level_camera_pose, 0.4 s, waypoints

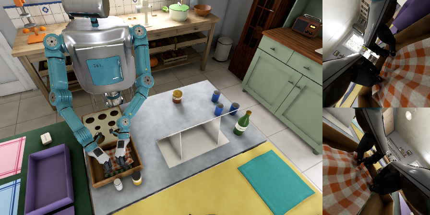R -267 892 387, 16 93 -34, 75 -34 -57, 0, tips 16 39 125, 21 54 126, 4 51 126. L -188 893 422, 15 93 -34, 8 33 94, 0, tips 16 -42 124, 21 -57 125, 3 -52 125. Base. Camera 928, 1 73 69, 100 -2 0
R433723347516593466575466443000t500500500i500500500m500500500 L453723355515593466508533594000t500500500i500500500m500500500 B500500500

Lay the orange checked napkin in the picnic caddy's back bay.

R433723347516593466575466443025t499487499i500514500m500516498 L453723355515593466508533594024t499516500i500489501m501486500
